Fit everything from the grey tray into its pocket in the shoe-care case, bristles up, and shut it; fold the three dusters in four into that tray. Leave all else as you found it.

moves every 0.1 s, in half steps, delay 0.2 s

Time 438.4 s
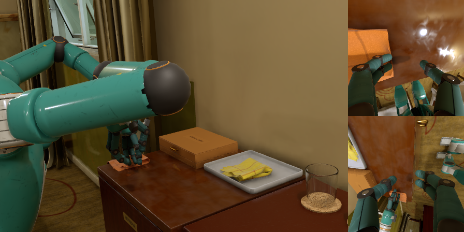C516 R464596501513595528417526450040t500471646i512528647m488528647e492537419 L457625562515595473542469414059t500539645i512462647m488462647e392531609

hold
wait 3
L500502500
L500504500
Le503496497
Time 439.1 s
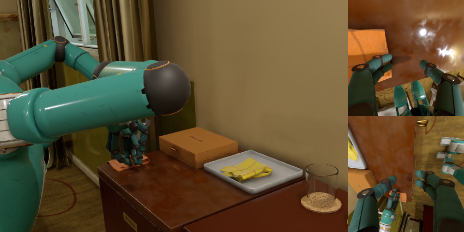C516 R464595501513595528417526450040t500471646i512528647m488528647e492537419 L458625561515595473541469414059t500539645i512462647m488462647e393531608

L500502500
L500502500
hold
L500502500
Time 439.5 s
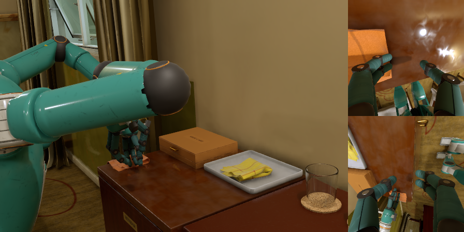C516 R464595501513595528417526450040t500471646i512528647m488528647e492537419 L458625561515595473541469414059t500539645i512462647m488462647e393531608

L500502500
L500504500
hold
L500502500
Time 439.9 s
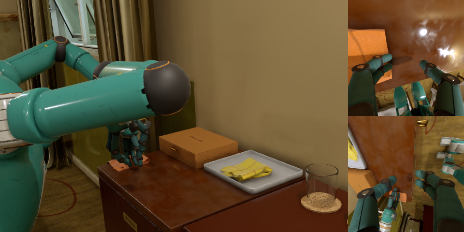C516 R464596501513595528417526450040t500471646i512528647m488528647e492537419 L458626561515595473542469414059t500539645i512462647m488462647e394531608

L500500500m500499500
hold
Li500499500
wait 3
L499500501
L499500504
L496500507499498501500
L496500510
L494500511
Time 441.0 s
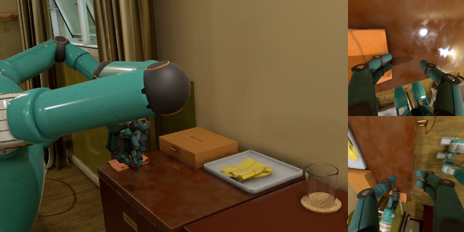C516 R464596501513595528417526450040t500471646i512528647m488528647e492537419 L458626562515595473541469414059t500539645i512462647m488462646e393531608

L494500511
L494502511
L496502510
L496500507
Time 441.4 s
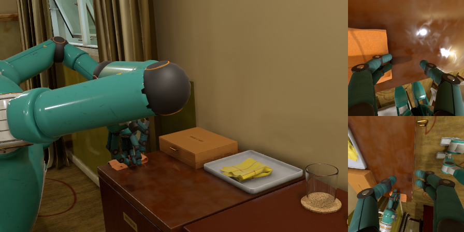C516 R464595501513595528417526450040t500471646i512528647m488528647e492537419 L457626564515595473543469415060t500539645i512462647m488462646e391532609

L497500506
hold
L499500501
hold
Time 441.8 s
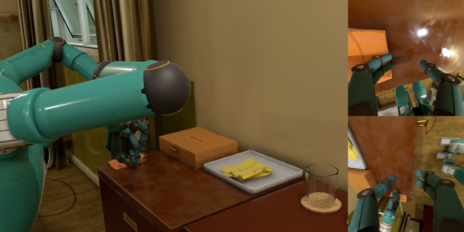C516 R464595501513595528417526450040t500471646i512528647m488528647e492537419 L456626566515595473542469415059t500539645i512462647m488462646e390532610

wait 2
L500502500499500499500
L499500501496500496500
L497498503492502494500
L497498506486502491500
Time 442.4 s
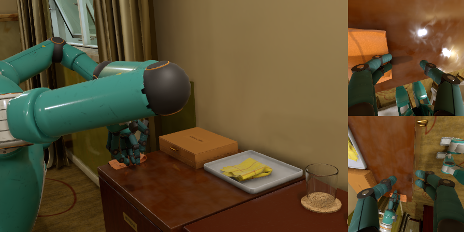C516 R464595501513595528417526450040t500471646i512528647m488528647e492537419 L455626566515595472542469415060t500539645i512462647m488462646e390532610

L497498506482500490500
L496496507480500491500
L496496507480500491500
L496498507479500490500
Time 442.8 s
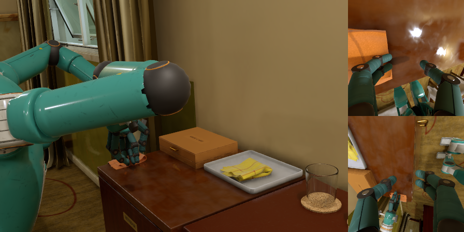C516 R464595501513595528417526450040t500471646i512528647m488528647e492537419 L455625566520591464540459418059t500539645i512462647m488462646e384535614

L497496508479500490500
L497496508480500491500
L497498506480500491500
L496498507479500490500
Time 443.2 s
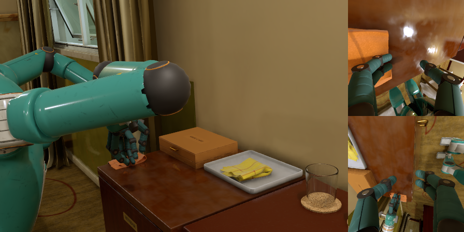C516 R464595501513595528417526450040t500471646i512528647m488528647e492537419 L454624568526583451536444425059t500539645i512462647m488462646e376541617

L496498507479500490500
L496498507479500490500
L496498507480500491500
L497500508480500491500
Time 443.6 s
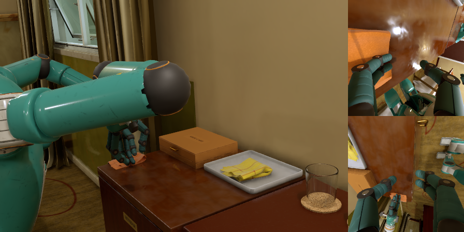C516 R464595501513595528417526450040t500471646i512528647m488528647e492537419 L454623569532573440532432434059t500539645i512462647m488462646e370548620

L496500507480500491500
L496500507483500491500
L497502506487500493500
L497502503492500497500i500498500
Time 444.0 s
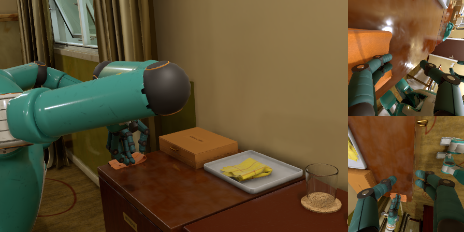C516 R464595501513595528417526450040t500471646i512528647m488528647e492537419 L453622571536561430527421445059t500539645i512463647m488463646e365554621

hold
Lm500497501
Li500497500
hold
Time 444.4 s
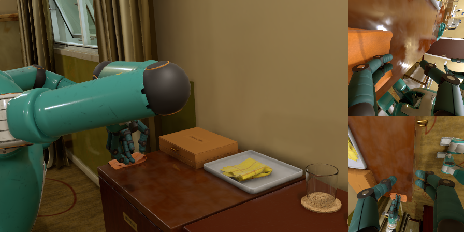C516 R464596501513595528417526450040t500471646i512528647m488528647e492537419 L453622571538556427524417449058t500539645i512463647m488463646e363557621

Li500497500m500497500
hold
Li500496500
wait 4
Lm500497499
hold
L500506500497500500500i500496500
L499506501493500498500
L497506503489500497500
L497506503487500496500m500496500
L496508504487500496500
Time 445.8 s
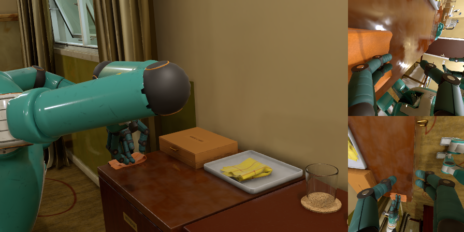C516 R464595501513595528417526450040t500471646i512528647m488528647e492537419 L453621572539553425523415452059t500539645i512462647m488463646e363558621

L501502499504500501500m500496501
Lm500495501
Li500495500
hold
